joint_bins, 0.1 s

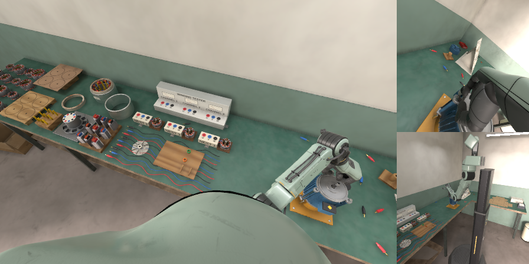R joints 33 28 82 -32 -86 50, 573 -433 185, -1 -4 -100, 4 -100 4, 6, tips 22 39 129, 24 74 130, 8 52 89, -13 48 79. Torso joints 753. Base. Head 19 54. Camera 99 24 923, 55 19 -81, 33 -94 0

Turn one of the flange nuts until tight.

131 126 132 137 135 113 12 128 128 128 128 128 128 128 128 128 128 128 128 128 128 128 128 128 128
